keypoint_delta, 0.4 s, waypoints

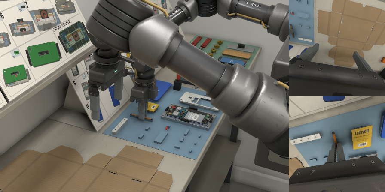R 23 804 1313, 0 100 0, 40 0 92, 5. L -77 608 1038, 0 100 0, -43 0 -90, 110. Base. Camera 823, 2 49 87, 100 -4 0

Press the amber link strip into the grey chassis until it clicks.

R503480500503501505499500496 L500500501
